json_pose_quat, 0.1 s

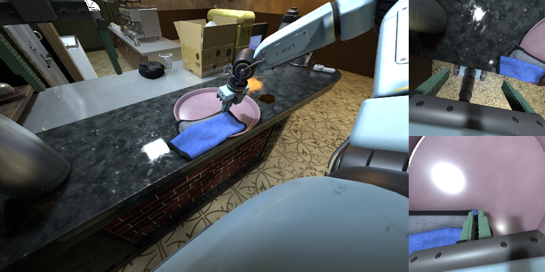R 452 -413 1051, 31 -2 -95, -3 -100 1, 8. L 422 -10 1299, 0 0 -100, 0 -100 0, 110. Camera 87 -46 1397, 58 -40 -71, -57 -82 0
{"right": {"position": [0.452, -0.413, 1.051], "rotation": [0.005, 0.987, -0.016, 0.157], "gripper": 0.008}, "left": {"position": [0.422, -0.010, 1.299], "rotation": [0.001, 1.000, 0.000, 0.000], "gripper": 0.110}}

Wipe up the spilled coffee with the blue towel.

{"right": {"position": [0.454, -0.454, 1.057], "rotation": [0.019, 0.987, -0.022, 0.159], "gripper": 0.006}, "left": {"position": [0.422, -0.011, 1.298]}}
